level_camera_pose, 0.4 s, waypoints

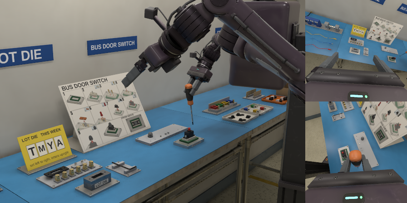R 169 401 1652, -51 79 -36, -58 0 82, 32. L -28 182 942, -55 64 53, 59 -16 79, 110. Base. Camera 1510, 0 26 97, 100 0 0
R542600663449579464442500582032 L493545485445564553559484579110 B500500500

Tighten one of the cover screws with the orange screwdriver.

R544603664435560454442500582030
